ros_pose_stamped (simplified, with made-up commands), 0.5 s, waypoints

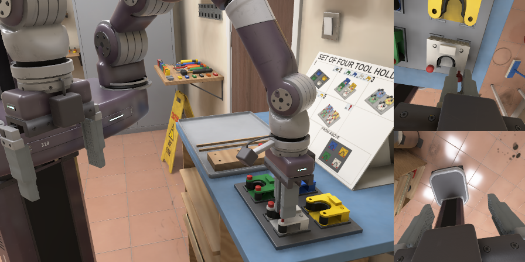R 311 -159 230, 0 0 -100, 0 -100 0, 94. L 512 149 66, 1 0 -100, 76 -65 1, 11. Base. Camera 706 -377 444, -56 74 -37, 81 59 -4
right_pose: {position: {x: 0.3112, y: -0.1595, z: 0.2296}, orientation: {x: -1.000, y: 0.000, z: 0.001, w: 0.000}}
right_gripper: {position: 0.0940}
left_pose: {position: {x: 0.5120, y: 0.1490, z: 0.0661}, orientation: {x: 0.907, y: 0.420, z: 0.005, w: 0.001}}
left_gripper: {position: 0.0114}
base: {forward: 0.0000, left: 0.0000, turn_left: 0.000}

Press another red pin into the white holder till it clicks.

right_pose: {position: {x: 0.3120, y: -0.1595, z: 0.2293}, orientation: {x: -1.000, y: 0.000, z: 0.000, w: -0.002}}
left_pose: {position: {x: 0.5113, y: 0.1482, z: 0.0507}, orientation: {x: 0.906, y: 0.423, z: 0.002, w: 0.001}}
left_gripper: {position: 0.0004}
base: {forward: -0.0004, left: -0.0004, turn_left: 0.000}
